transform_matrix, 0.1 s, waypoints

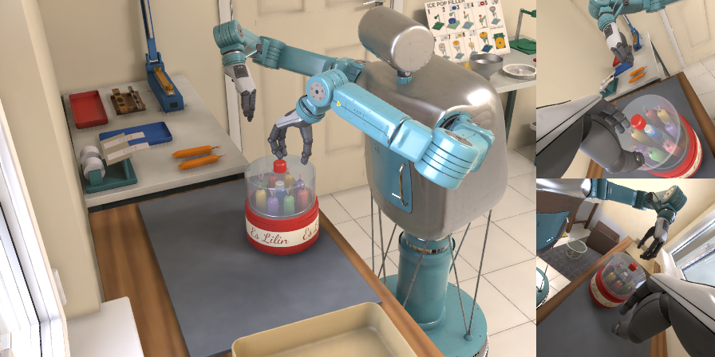R 497 -195 264, 0 0 -100, 12 99 0, 6, tips 15 31 124, 16 62 125, 6 44 74. L 495 90 273, 0 1 -100, -47 88 1, 46, tips 15 -17 124, 20 -78 126, 4 -78 125. Base. Camera 1002 1188 928, -32 -80 -51, -92 40 -4
right matrix: -0.992 0.123 0.003 0.497 0.123 0.992 -0.002 -0.195 -0.004 -0.002 -1.000 0.264; gripper: 0.006; thumb: 0.015 0.031 0.124; index: 0.016 0.062 0.125; middle: 0.006 0.044 0.074
left matrix: -0.883 -0.469 0.002 0.495 -0.469 0.883 0.009 0.090 -0.006 0.007 -1.000 0.273; gripper: 0.046; thumb: 0.015 -0.017 0.124; index: 0.020 -0.078 0.126; middle: 0.004 -0.078 0.125
base: 0.000 0.000 0.000

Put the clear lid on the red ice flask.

right matrix: -0.992 0.123 0.011 0.498 0.123 0.992 -0.004 -0.195 -0.011 -0.002 -1.000 0.264; index: 0.015 0.062 0.125; middle: 0.006 0.044 0.075
left matrix: -0.886 -0.463 -0.002 0.489 -0.463 0.886 0.002 0.134 0.001 0.003 -1.000 0.284
